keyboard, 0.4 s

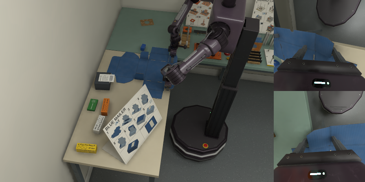R 298 1545 1695, 1 100 6, -19 6 -98, 86. L 238 1527 1386, 7 93 37, -17 38 -91, 86. Base. Camera 2382, 0 76 65, 100 0 0

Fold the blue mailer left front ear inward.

R> s1 L> d9 r38 w46 i3 x1
